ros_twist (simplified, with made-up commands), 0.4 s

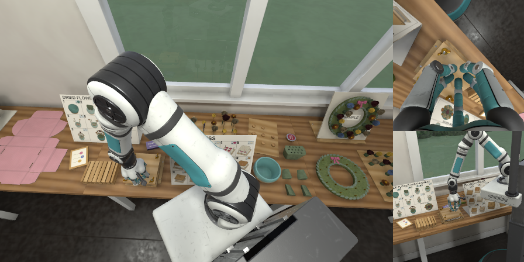R 408 231 127, 0 0 -100, 69 72 0, 20, tips 0 -18 146, 17 -6 146, 11 15 147, -11 14 147, -17 -6 146. Base. Camera 4 151 942, 49 -30 -82, -52 -86 0

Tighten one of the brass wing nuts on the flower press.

twist: {linear: {x: 0.028, y: 0.059, z: 0.001}, angular: {x: -0.01, y: 0.01, z: 1.92}}
gripper: {position: 0.019}
thumb: {thumb_x: 0.000, thumb_y: 0.000, thumb_z: 0.000}
index: {index_x: 0.000, index_y: 0.000, index_z: 0.000}
middle: {middle_x: 0.000, middle_y: 0.000, middle_z: 0.000}
ring: {ring_x: 0.000, ring_y: 0.000, ring_z: 0.000}
little: {little_x: 0.000, little_y: 0.000, little_z: 0.000}
cmd_vel: {linear: {x: 0.000, y: 0.000}, angular: {z: 0.000}}
